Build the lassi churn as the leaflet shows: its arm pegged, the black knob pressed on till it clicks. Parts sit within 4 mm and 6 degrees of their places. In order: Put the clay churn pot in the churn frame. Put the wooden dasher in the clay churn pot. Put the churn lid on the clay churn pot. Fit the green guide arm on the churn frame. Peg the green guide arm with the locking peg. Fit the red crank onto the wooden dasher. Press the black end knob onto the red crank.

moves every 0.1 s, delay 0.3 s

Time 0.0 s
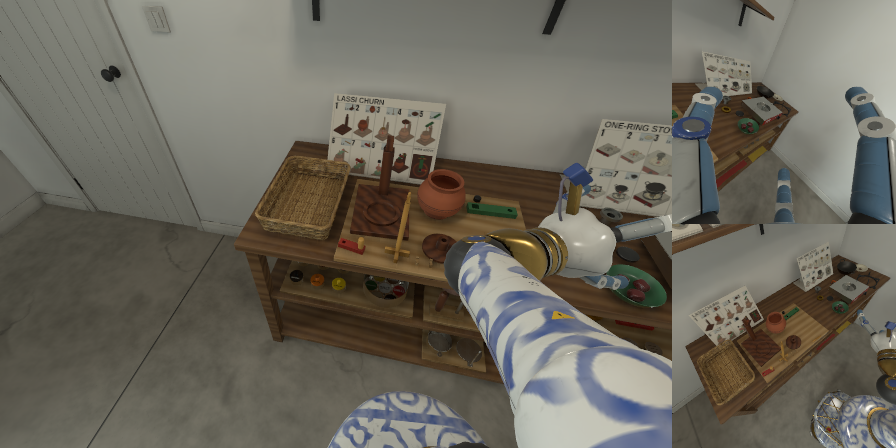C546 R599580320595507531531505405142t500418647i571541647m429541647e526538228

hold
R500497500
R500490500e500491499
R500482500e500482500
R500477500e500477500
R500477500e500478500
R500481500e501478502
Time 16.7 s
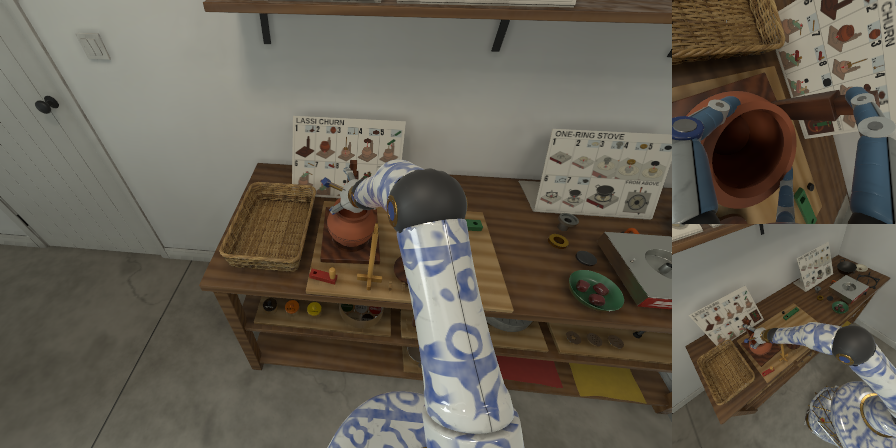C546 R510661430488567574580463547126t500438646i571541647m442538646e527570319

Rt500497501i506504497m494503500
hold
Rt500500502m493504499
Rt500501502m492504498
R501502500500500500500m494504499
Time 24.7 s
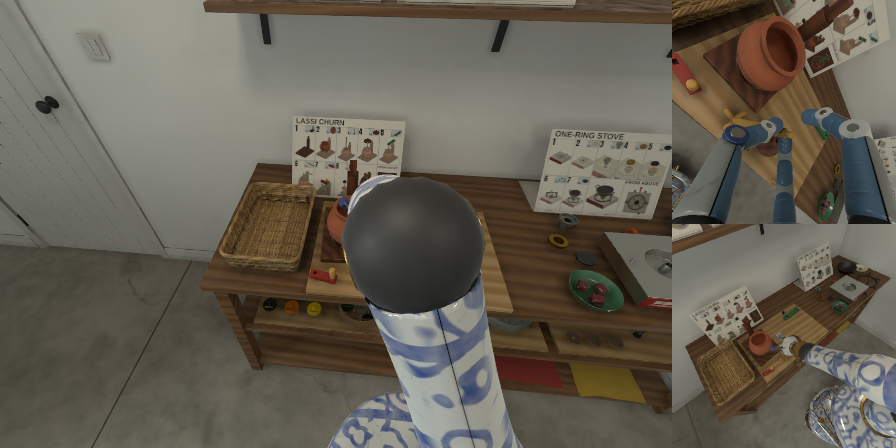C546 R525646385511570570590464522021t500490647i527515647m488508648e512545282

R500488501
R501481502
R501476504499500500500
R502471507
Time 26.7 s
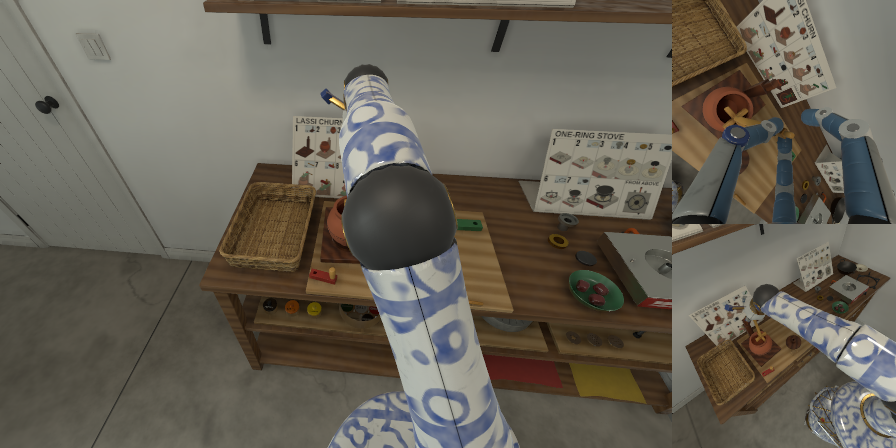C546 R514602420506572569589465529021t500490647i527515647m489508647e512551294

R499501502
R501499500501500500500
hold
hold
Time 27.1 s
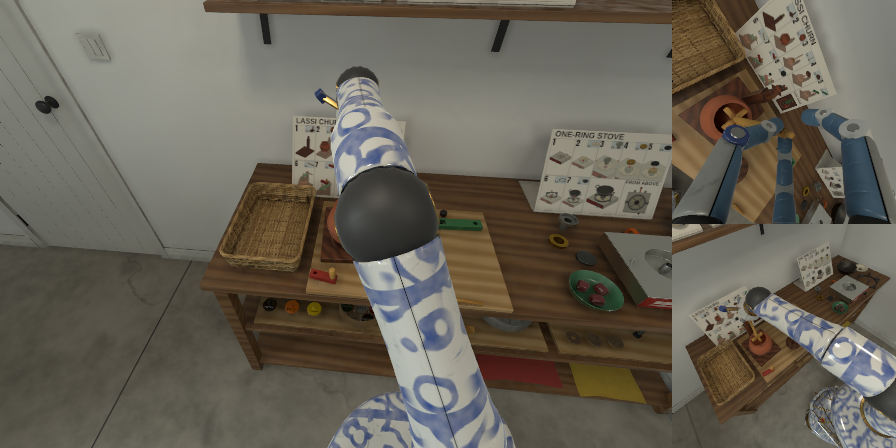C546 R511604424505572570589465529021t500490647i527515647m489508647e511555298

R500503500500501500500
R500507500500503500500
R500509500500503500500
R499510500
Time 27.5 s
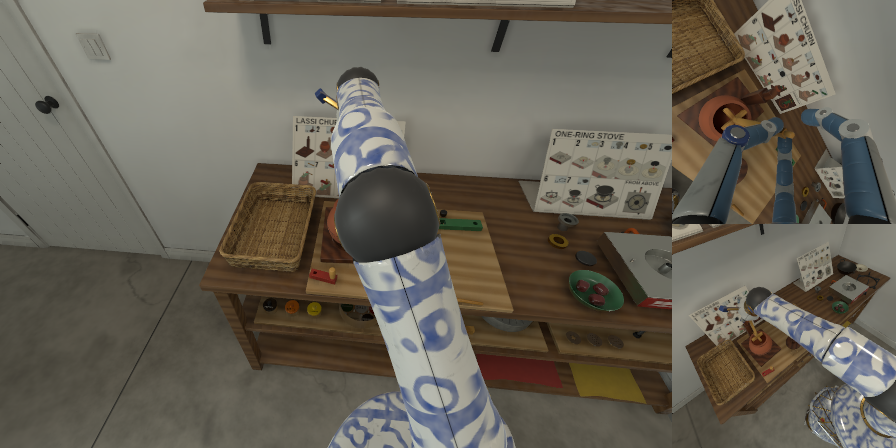C546 R511603424505571570589465529021t500490647i527515647m489508647e511555298

R500511500500501500500
R500512499
R501511499
R500509500
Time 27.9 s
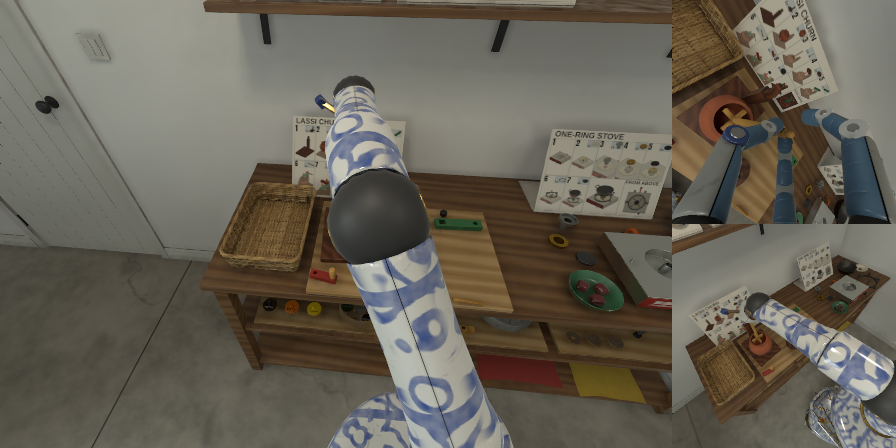C546 R511607424507571570590465526021t500490647i527515647m489508647e509556299

R500507500
R500505500
hold
hold
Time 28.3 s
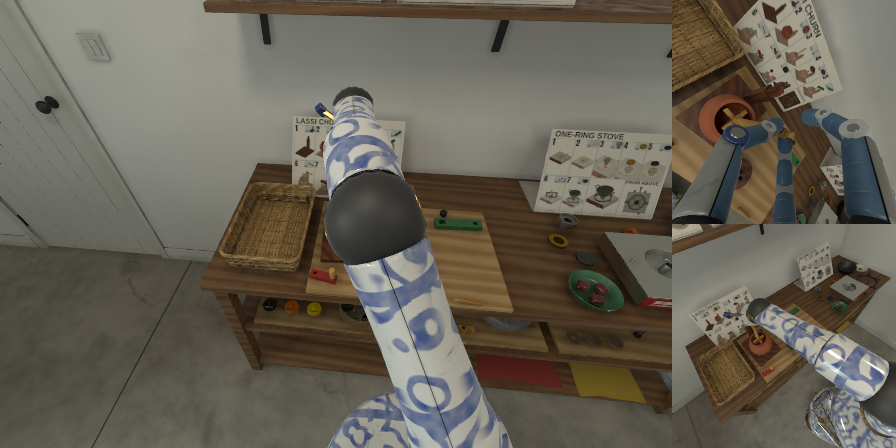C546 R511612424508571570590465526021t500490647i527515647m489508647e508556299

R500500500
hold
R500501500
R500508499
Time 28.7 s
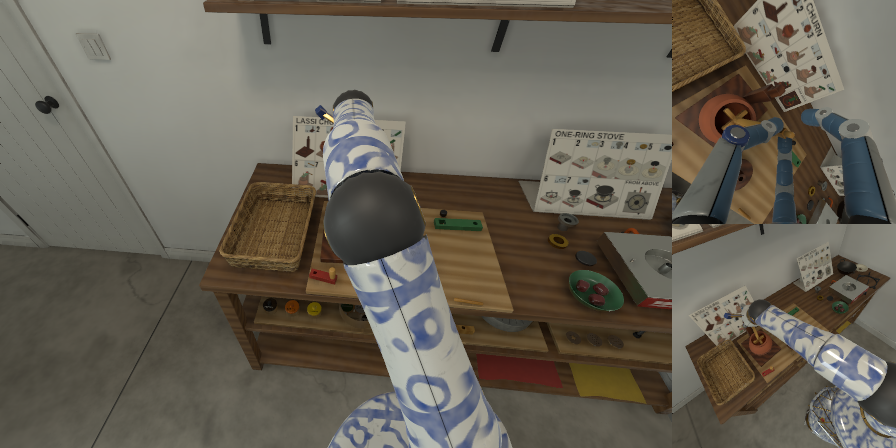C546 R511613424508571570590465526021t500490647i527515647m489508647e508557299

R500516499
R500523500
R500528499
R501531499
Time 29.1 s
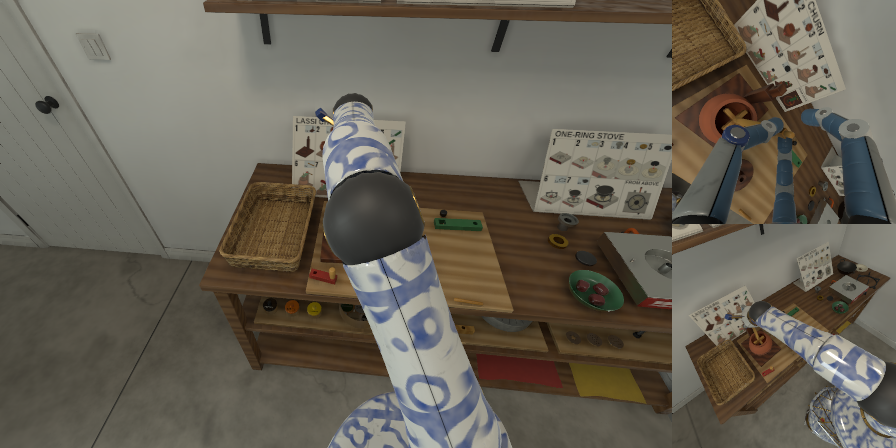C546 R511614424508571570590465526021t500490647i527515647m489508647e508557299

R500530499
R500529499
R500527499
R500521499500499500500
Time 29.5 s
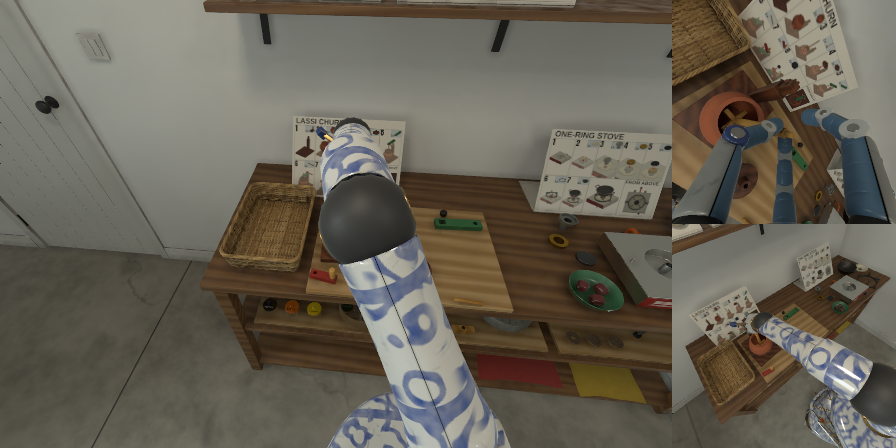C546 R511627424508571570590465526021t500490647i527515647m489508647e507559301

R500516499
R500510499
R500506500
R501503500
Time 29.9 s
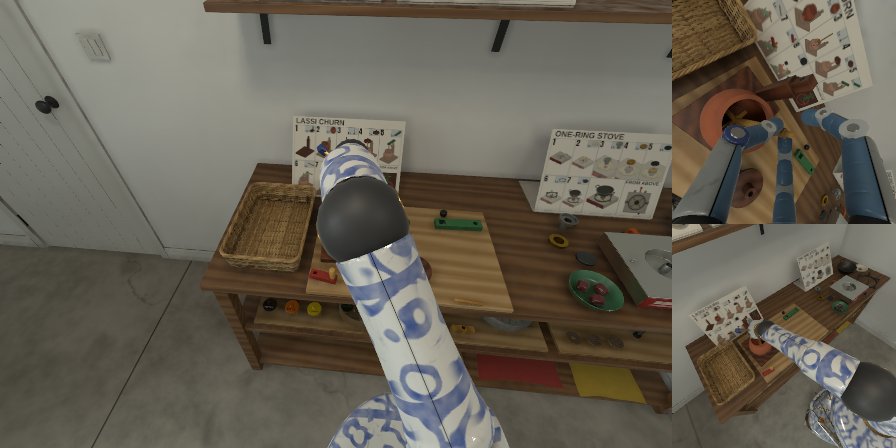C546 R511637424508571570590465526021t500490647i527515647m489508647e506561304

hold
hold
Rt500499500m498498499
Rt500489500i510506500m492503500
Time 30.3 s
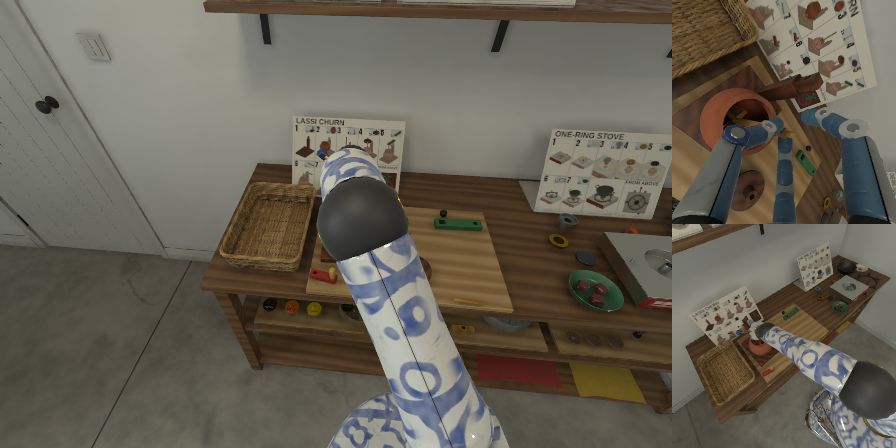C546 R511640424507571570590465526020t500491647i527515647m489508647e506562305

Rt500491498i517510502m492504499
R500500500t500491498i517510502
Rt500489498i517510500m492505499
Rt500484501i517510499m490506501
Rt500483502i517510498m489506501
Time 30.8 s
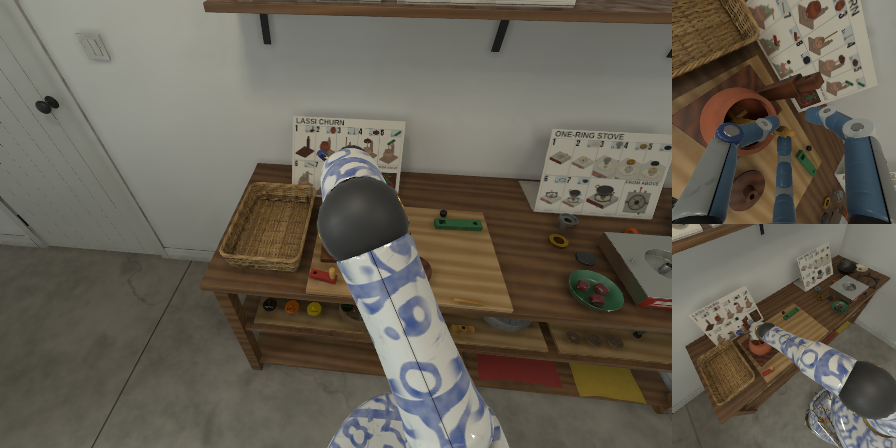C546 R511640424507571570590465527034t500483646i534520647m484510647e506562305

Ri517510497m490505501
Rt500495501i517510495m493503500
Rt500499500i517510494
Ri516509493
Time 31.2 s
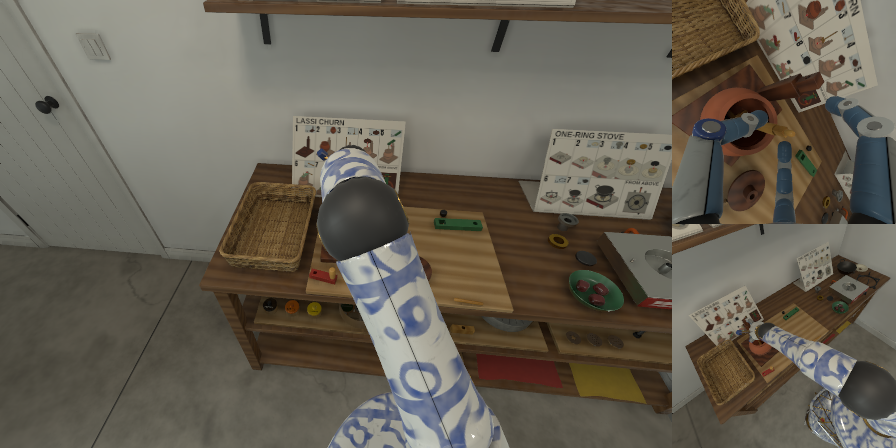C546 R511640424507571570590465527068t500468646i555532648m474516647e506562305

Ri512507494
Ri510506495
Ri507504497
R500498500i506503497
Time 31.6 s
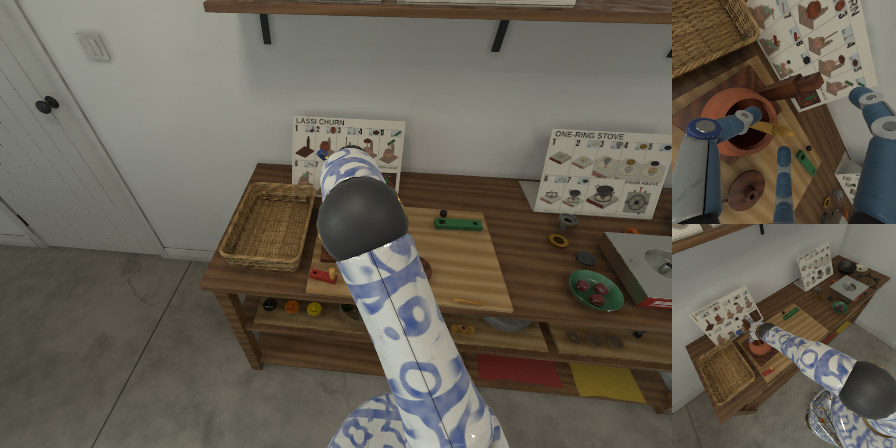C546 R511640424507571570590465527091t500463647i575543642m468519647e506562305

R501491500i506503497
R501485498i506503496
R504484492501500501500i505503496
R509489485501499502500i503502497
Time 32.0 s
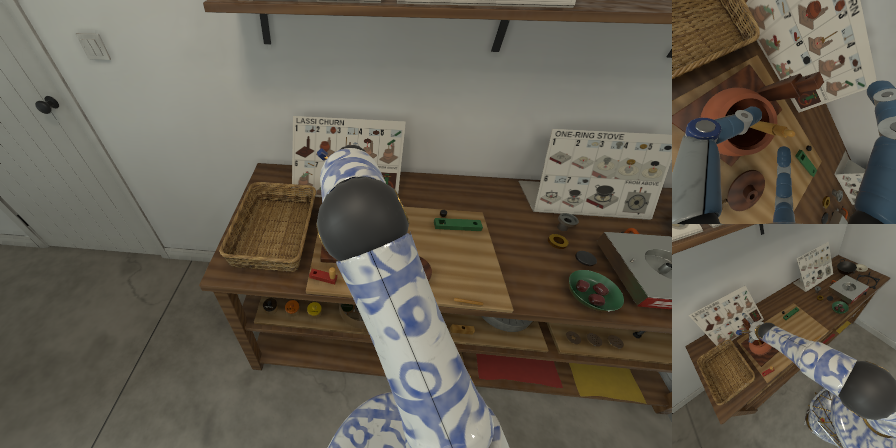C546 R511640424507571570590465527099t500463647i585549637m468519647e506562305

R516504476503498504500
R522520469505498506500
R527532465506497507500
R530535466506497506500
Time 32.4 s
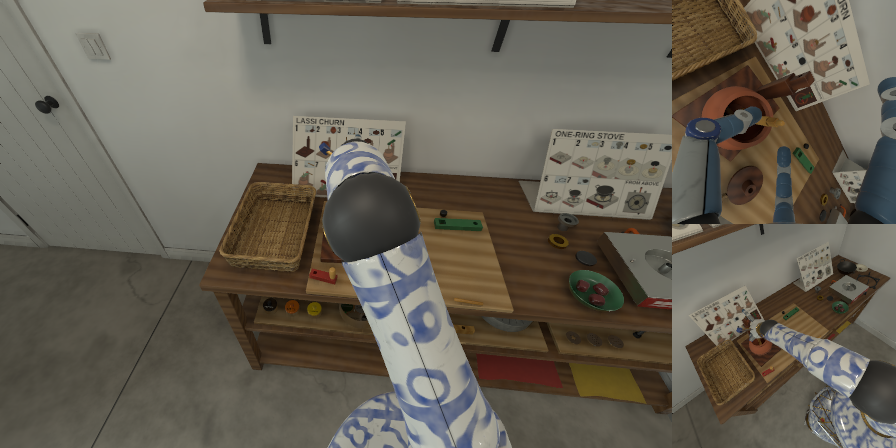C546 R513635422507571571590465526104t500463647i591552633m468519647e509557301

R532535469505498504500e557497506
R532535472503499501500e537504508
R534537475500501497500e523508511
R539537478497503494500e514510513
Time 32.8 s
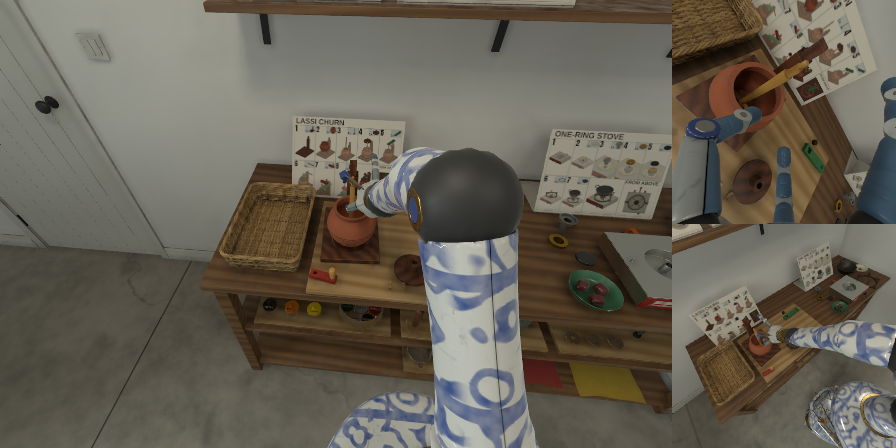C546 R524646407498564576592471527105t500463647i592553632m468519647e531550299

R541536480496503494500e511511513
R540535481495503494500e511512514
R537532481496502495500e514512513
R532528483497501497500
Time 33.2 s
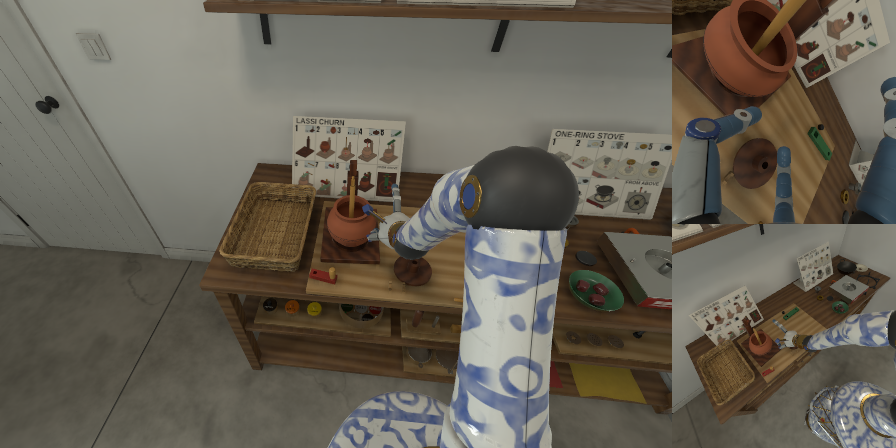C546 R539661396501563577591468525105t500463647i592553632m468519647e542552303

R523521486498501499500
R516514490
R507507494
R502503498499500500500
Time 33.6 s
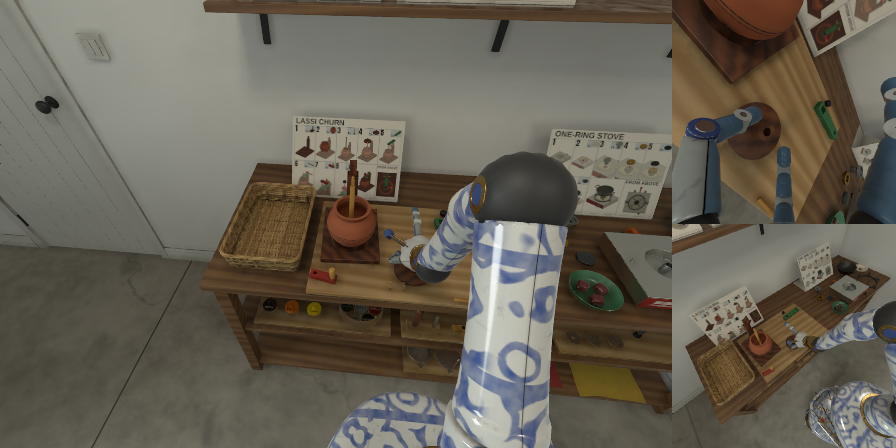C546 R554674388507567574590463525105t500463647i592553632m468519647e548557308

hold
R500500500
R501500501
R501505508
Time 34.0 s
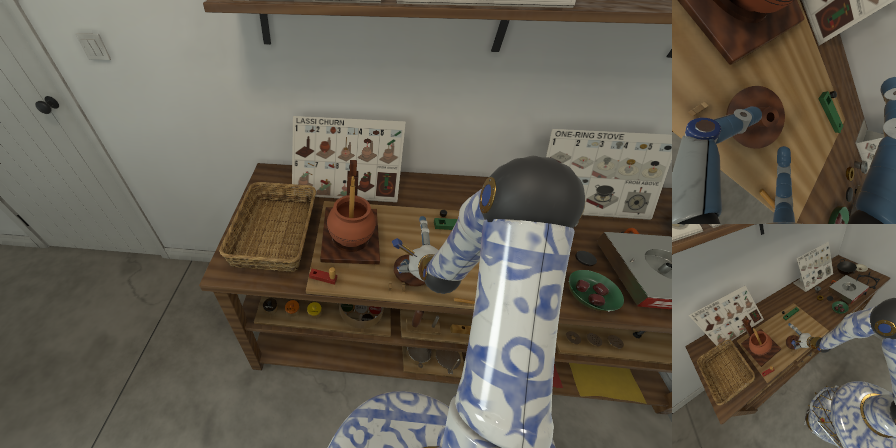C546 R558678385508568573590463524105t500463647i592553632m468519647e551559310

R502511516
R502517518
R502520514
R501521508
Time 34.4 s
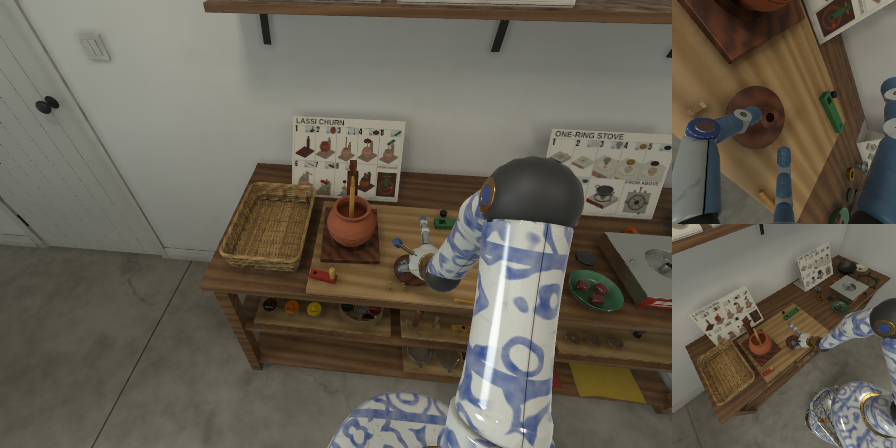C546 R558679387508568573590464525105t500463647i592553632m468519647e552560311

R501519504
R500515501
R500510500
R500505500
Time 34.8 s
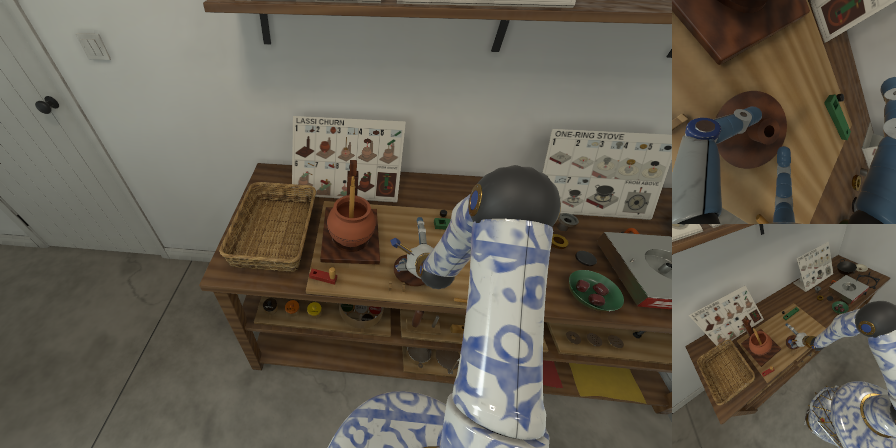C546 R559687393508568573590464525105t500463647i592553632m468519647e553568317

hold
hold
hold
Rt500513500m510494500
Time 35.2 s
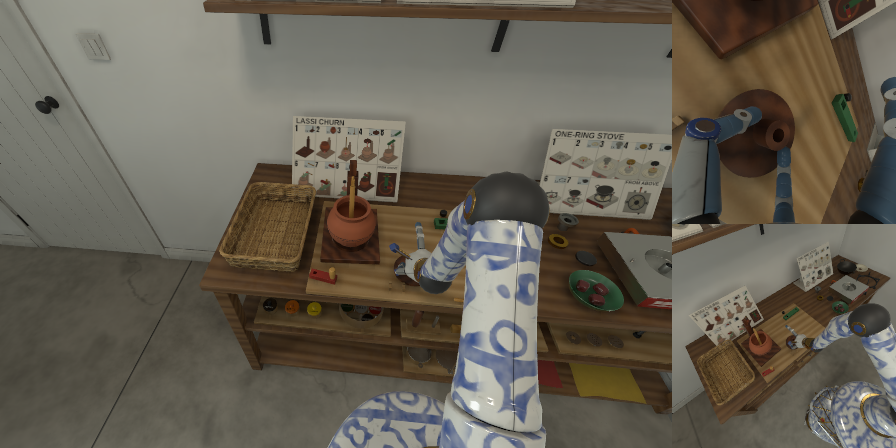C546 R559692393508568573590464525105t500463647i592553632m468519647e553572320

hold
Rm510494500
hold
Rt500507498m507496499
Rt500510496m509494498
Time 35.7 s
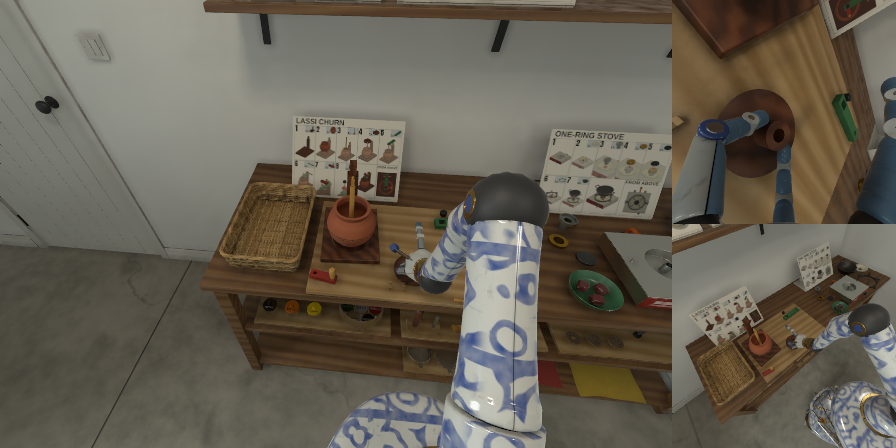C546 R559692393508568573590464525092t500473647i592553632m475515647e553572320

Rt500512494m512492496
Rt500511494m513489494
Rm513486493
Rt500508497m511482493
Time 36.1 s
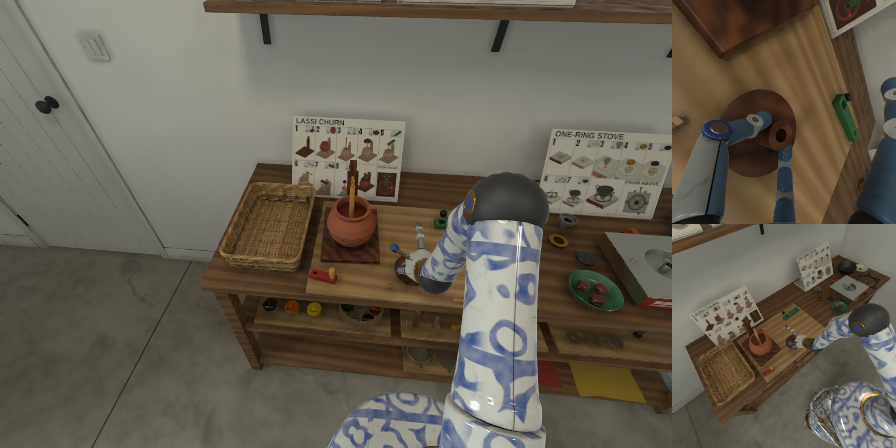C546 R559692393508568573590464525090t500475647i592553632m476515648e553572320

hold
hold
R499491501
R497481502
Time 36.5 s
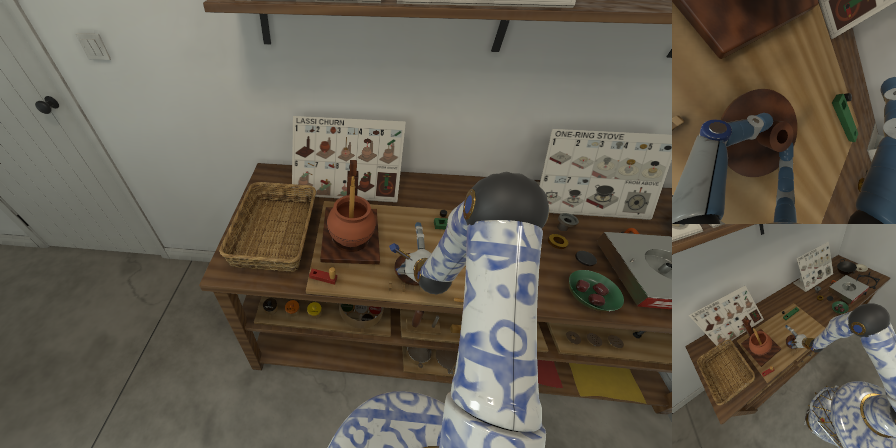C546 R559692393508568573590464525089t500476645i592553632m478516648e553572320

R493469506
R489461510
R485455513
R482452515499500500500
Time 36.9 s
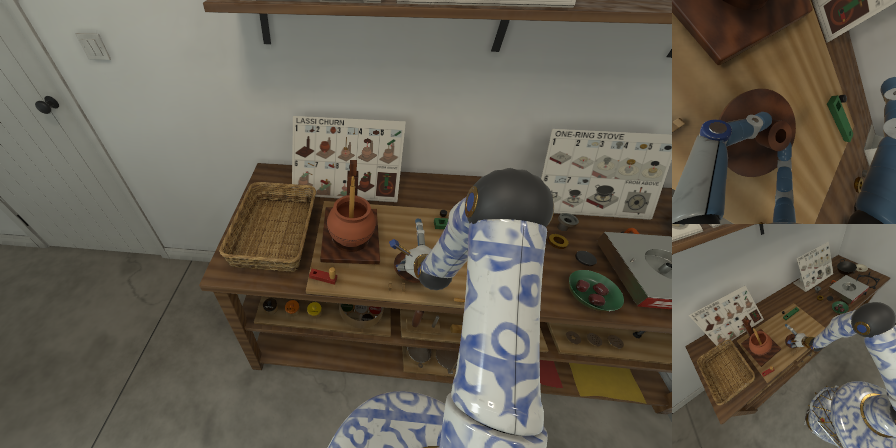C546 R558687394508568573590464524089t500475646i592553632m477514648e553569318

R481450516
R482449516499500499500
R482449515
R481450516499500499500
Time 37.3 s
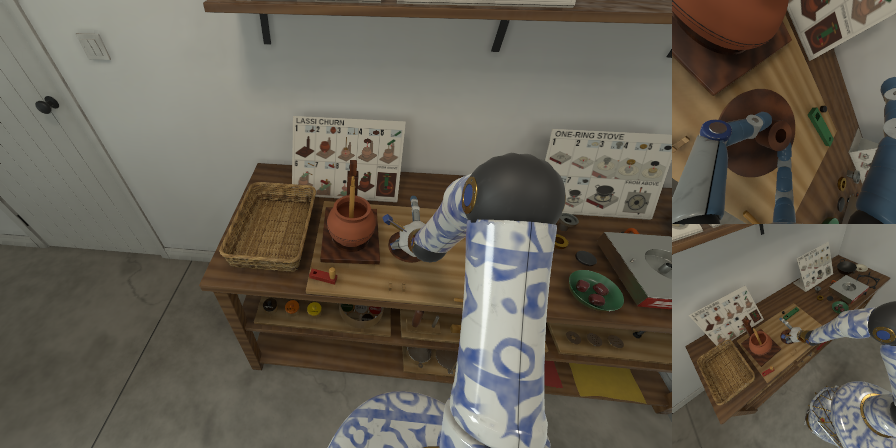C546 R553671399508568573590464525090t500475646i592553632m477514648e546558310

R481450516
R480451516
R478452517500501499500
R476456518
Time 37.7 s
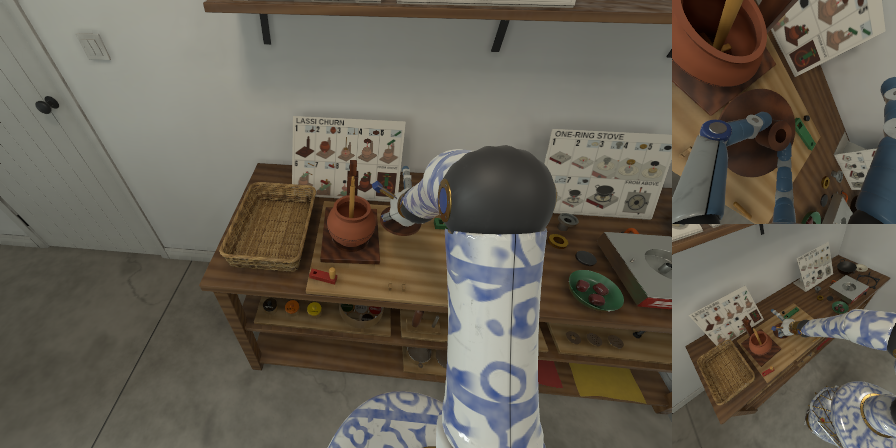C546 R544647406509570571589463526090t500475646i592553632m477514648e535550301

R473462519500500499500
R473471519
R477480517
R482489512
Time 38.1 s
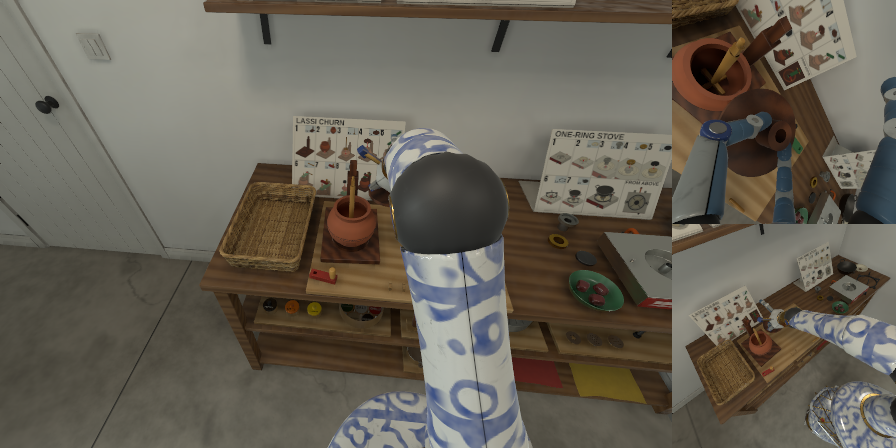C546 R535628414510570571589462525090t500475646i592553632m477514648e522549295

R491496506
R497499502
hold
hold
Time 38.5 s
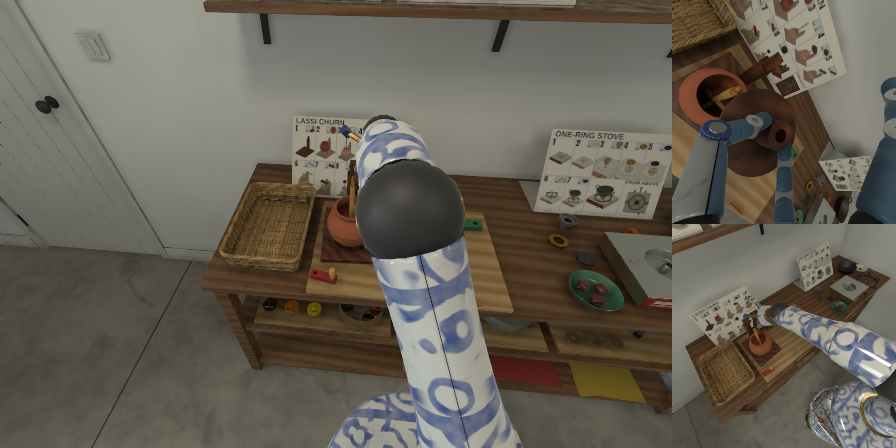C546 R526621420510570571589462526090t500475646i592553632m477514648e515552297

R492500502
R484500506501500499500
R477500508
R475500509502500499500
R479501507
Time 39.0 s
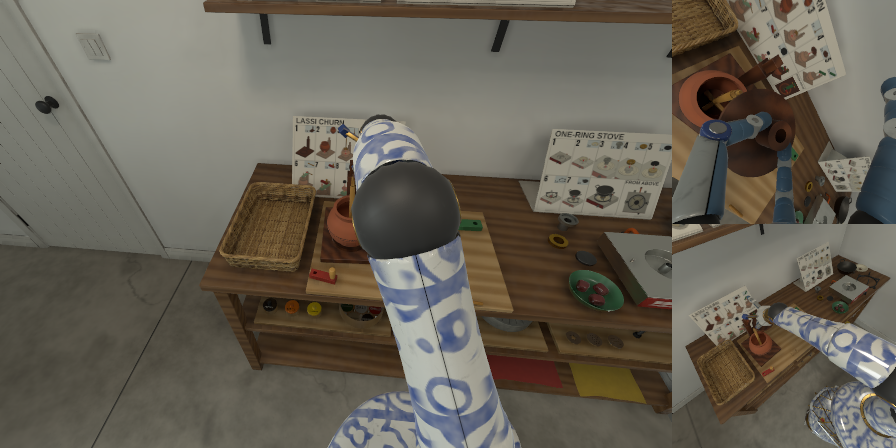C546 R524621420510570571589462526090t500475646i592553632m477514648e514553297

R482503506
R488504504501500500500
R494506502
R498508501
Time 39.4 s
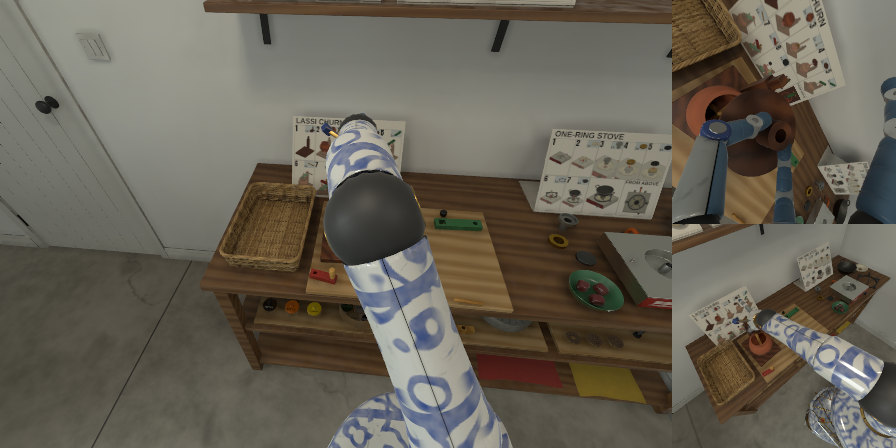C546 R515621424511568572588460525090t500475646i592553632m477514648e507557299

R499511500
R500514500
R500515499
R501514500
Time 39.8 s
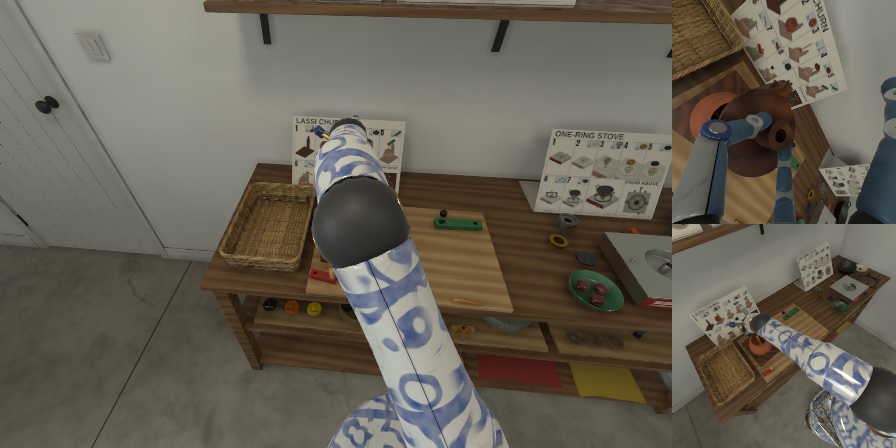C546 R511624425511568573588460525090t500475646i592553632m477514648e505559300

R500512500
R500509500
R500507499
hold
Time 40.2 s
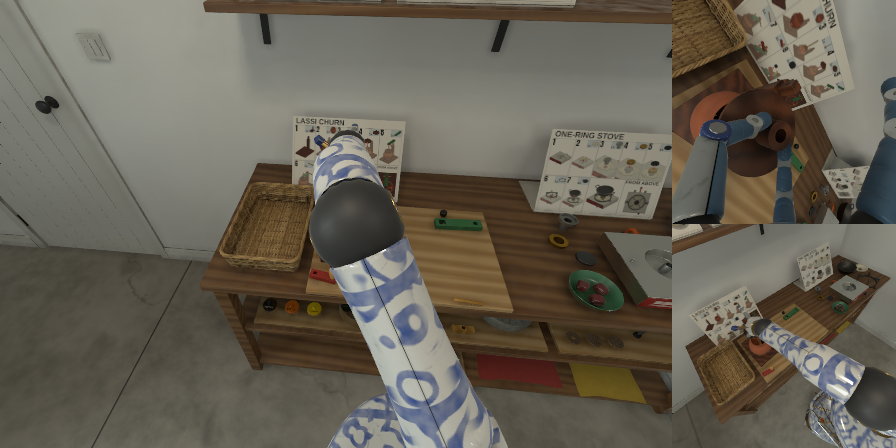C546 R511630425511568573588460525090t500475646i592553632m477514648e504561302

hold
hold
R500506500
R500513500
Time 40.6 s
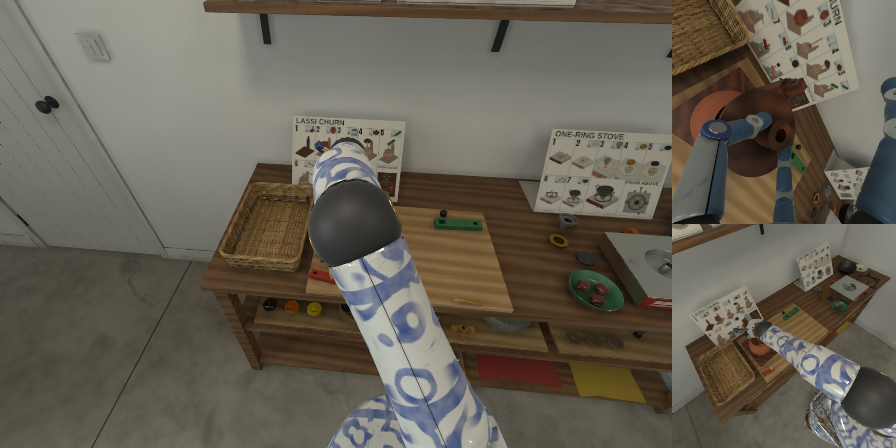C546 R511633425511568573588460525090t500475646i592553632m477514648e504562303

R500520500
R500523499
R501526499
R501526499
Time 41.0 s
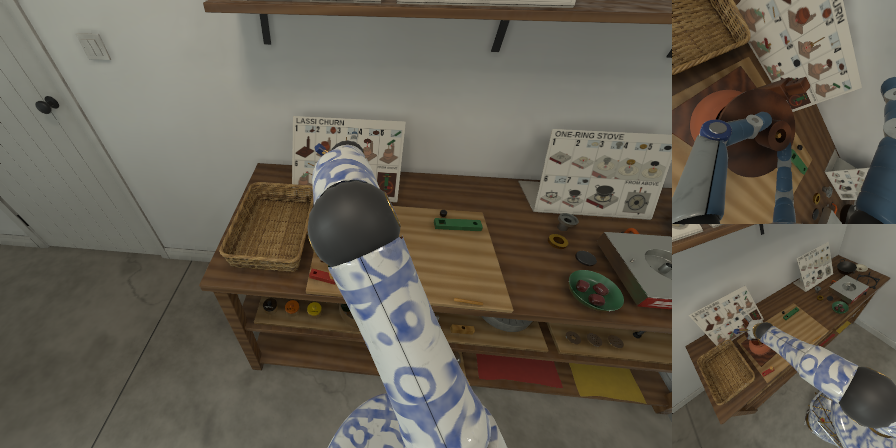C546 R511636425511568573588460525090t500475646i592553632m477514648e503563303

R501523500
R500520499
R500515499501500500500
R500511499
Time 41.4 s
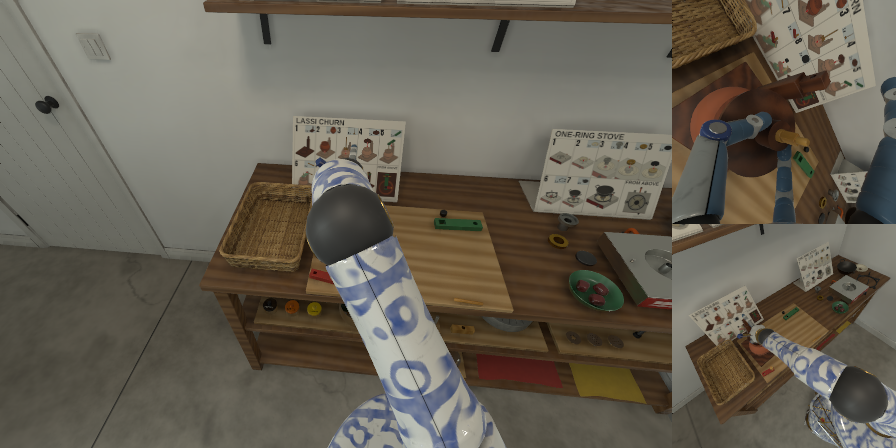C546 R511647425511568573588460525090t500475646i592553632m477514648e502566306

R500507500
R500504500
R500502500
hold
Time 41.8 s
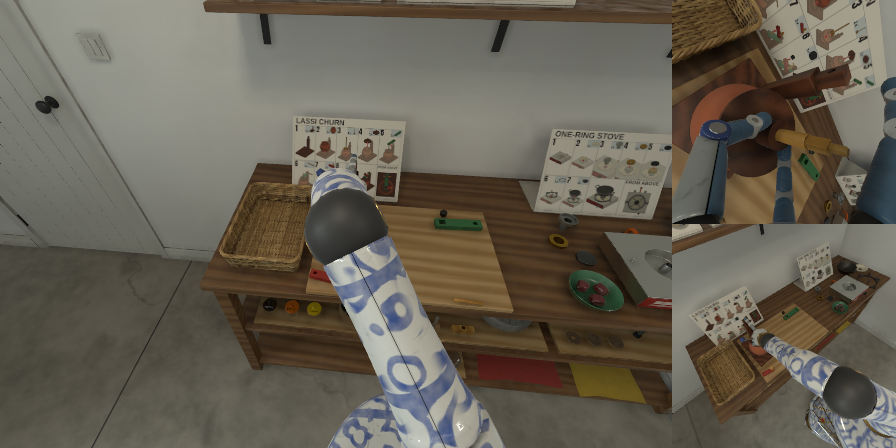C546 R511654425511567573588460524090t500475646i592553632m477514648e502569309

hold
Rt500482500m488507500
Rt500483500
Rt500483500
Rt500483499m488507500
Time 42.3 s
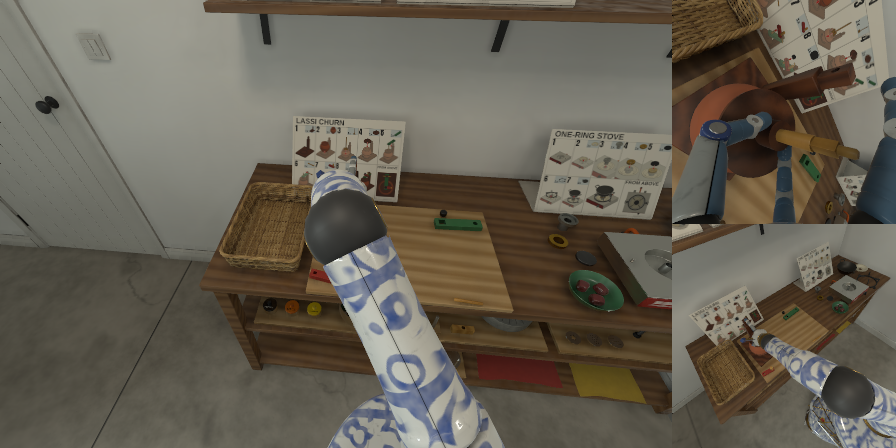C546 R511655425511567574588460524089t500475646i592553632m477514648e502570309

Rt500492500m491505499
Rt500496501m494503499
Rt500502501
Rt500506501
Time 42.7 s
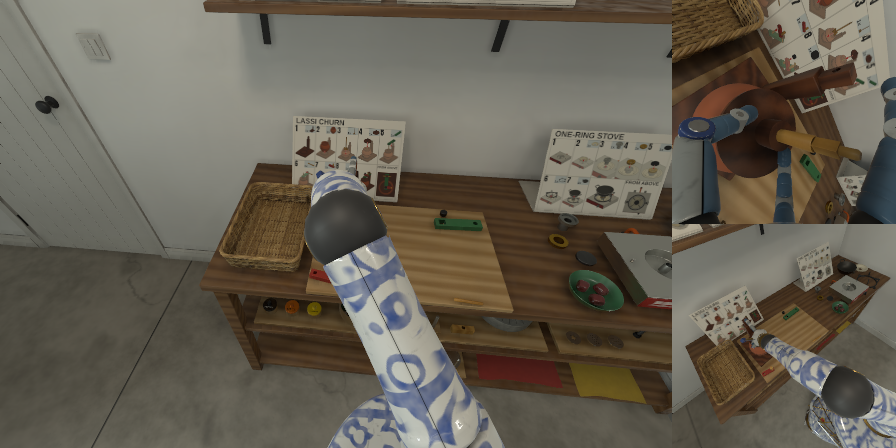C546 R511655425511567573588460524111t500456646i592553632m465521648e502570309

Rt500510499
Rt500505499
Rt500499499
Rt500496500
